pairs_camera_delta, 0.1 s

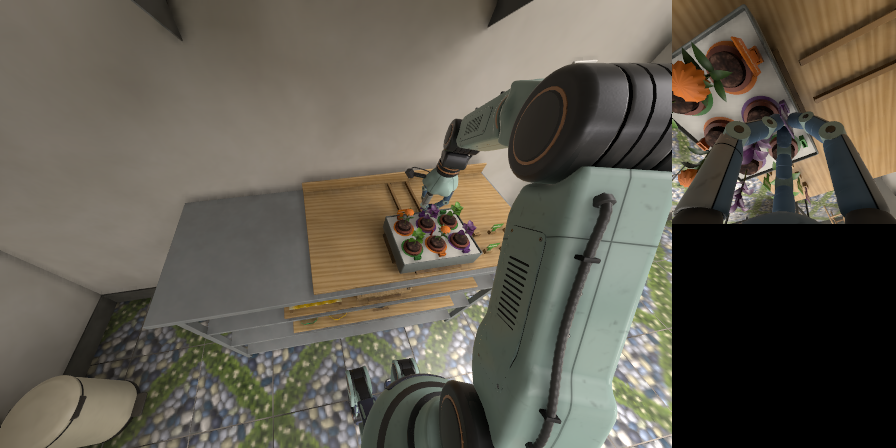R 299 -60 732, -2 57 82, 73 -55 40, 6, tips 0 -8 147, 10 8 148, -9 6 147. Base. Camera 668, 0 -61 -79

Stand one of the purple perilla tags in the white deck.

position x=+1 y=-18 z=-23 rotation rx=-0.1 ry=+0.0 rz=+0.0 grip=+20 thumb thumb_x=+0 thumb_y=-13 thumb_z=+0 index index_x=+8 index_y=+4 index_z=-1 middle middle_x=-7 middle_y=+4 middle_z=+0 | base forward=+0 left=+0 turn_left=+0.0
